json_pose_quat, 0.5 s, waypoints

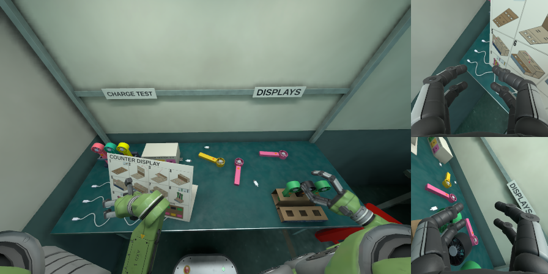R 386 -444 242, 83 54 -9, 35 -39 85, 56, tips 18 -36 146, 18 36 146, -18 36 146, -18 -36 146. L 321 338 211, 28 77 -57, 59 -61 -53, 45, tips 18 30 147, 18 -31 147, -18 -31 147, -18 31 147. Base. Camera 112 -2 774, 71 -1 -70, -2 -100 0
{"right": {"position": [0.386, -0.444, 0.242], "rotation": [0.150, 0.513, 0.530, 0.658], "gripper": 0.056, "thumb": [0.018, -0.036, 0.146], "index": [0.018, 0.036, 0.146], "middle": [-0.018, 0.036, 0.146], "ring": [-0.018, -0.036, 0.146]}, "left": {"position": [0.321, 0.338, 0.211], "rotation": [0.379, -0.858, -0.227, -0.262], "gripper": 0.045, "thumb": [0.018, 0.030, 0.147], "index": [0.018, -0.031, 0.147], "middle": [-0.018, -0.031, 0.147], "ring": [-0.018, 0.031, 0.147]}, "base": [0.000, 0.000, 0.000]}

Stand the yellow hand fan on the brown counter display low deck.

{"right": {"position": [0.483, -0.333, 0.246], "rotation": [0.189, 0.220, 0.790, 0.541], "gripper": 0.057, "index": [0.018, 0.036, 0.147]}, "left": {"index": [0.018, -0.030, 0.147], "ring": [-0.018, 0.030, 0.147]}}
